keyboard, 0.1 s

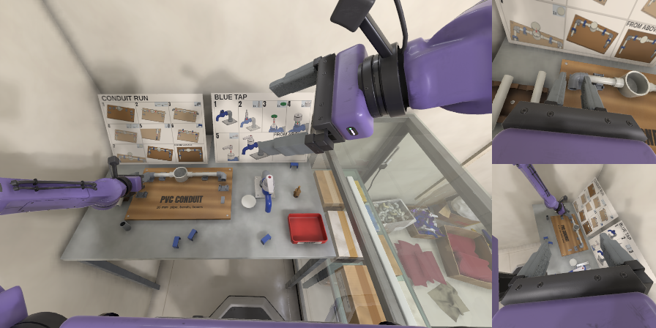R 45 182 243, -72 58 38, 19 -37 91, 94. L -415 628 455, -1 63 77, 100 1 0, 31. Base. Camera 677, 0 77 64, 100 0 0

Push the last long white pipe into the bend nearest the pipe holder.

L> a13 r1 s20 k3 j2 x8
